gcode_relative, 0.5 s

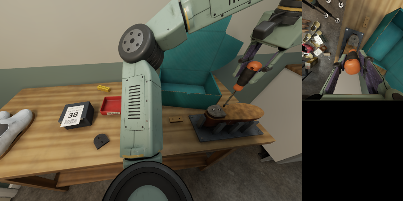R 506 -322 315, 3 -3 -100, 94 33 2, 32. Base. Head -4 46. Camera 236 -6 499, 69 -5 -72, -7 -100 0

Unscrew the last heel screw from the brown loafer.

G91 G1 X-0.8 Y8.5 Z-15.6 A0.6 B0.0 C-10.3 S23.5
